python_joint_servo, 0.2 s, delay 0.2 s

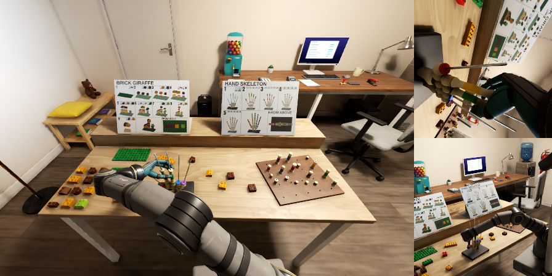R joints -60 47 -6 66 -61 94 48, 448 267 918, 0 -87 -48, 100 -4 6, 22, tips 13 22 104, 20 57 105, 5 57 105. Torso joints 431. Base. Camera 25 154 1415, 78 -6 -62, -7 -100 0
arm.servo_j([-1.046, 0.821, -0.099, 1.158, -1.061, 1.649, 0.840])
arm.gripper.move(0.022)
arm.move_thumb(0.013, 0.022, 0.104)
arm.move_index(0.020, 0.057, 0.105)
arm.move_middle(0.005, 0.057, 0.105)
torso.move(0.431)
base.move(0.000, 0.000, 0.000)

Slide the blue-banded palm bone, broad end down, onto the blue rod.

arm.servo_j([-1.052, 0.744, -0.115, 1.032, -1.082, 1.735, 0.655])
arm.gripper.move(0.026)
arm.move_thumb(0.013, 0.020, 0.104)
arm.move_index(0.020, 0.059, 0.105)
arm.move_middle(0.005, 0.058, 0.105)
